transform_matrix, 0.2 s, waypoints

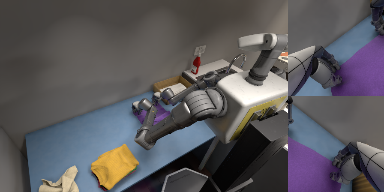R 682 84 19, 6 0 -100, 99 16 6, 20, tips 16 33 134, 24 68 135, 6 70 135, -12 64 131. L 637 273 19, 5 1 -100, -98 -17 -5, 16, tips 16 -34 134, 25 -66 135, 6 -67 135, -11 -62 132. Base. Camera -290 675 1081, 68 -33 -66, -39 -92 5
right matrix: -0.160 0.986 0.055 0.682 0.987 0.160 0.004 0.084 -0.005 0.055 -0.998 0.019; gripper: 0.020; thumb: 0.016 0.033 0.134; index: 0.024 0.068 0.135; middle: 0.006 0.070 0.135; ring: -0.012 0.064 0.131
left matrix: 0.168 -0.984 0.051 0.637 -0.986 -0.168 0.010 0.273 -0.001 -0.052 -0.999 0.019; gripper: 0.016; thumb: 0.016 -0.034 0.134; index: 0.025 -0.066 0.135; middle: 0.006 -0.067 0.135; ring: -0.011 -0.062 0.132
base: 0.000 0.000 0.000

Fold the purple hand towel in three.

right matrix: -0.147 0.988 0.053 0.688 0.989 0.147 0.010 0.086 0.002 0.054 -0.999 0.017; gripper: 0.019; thumb: 0.015 0.034 0.134; middle: 0.006 0.070 0.134; ring: -0.012 0.065 0.131
left matrix: 0.154 -0.987 0.051 0.645 -0.988 -0.154 0.007 0.276 0.001 -0.051 -0.999 0.017; thumb: 0.015 -0.034 0.134; index: 0.025 -0.067 0.135; middle: 0.006 -0.067 0.134
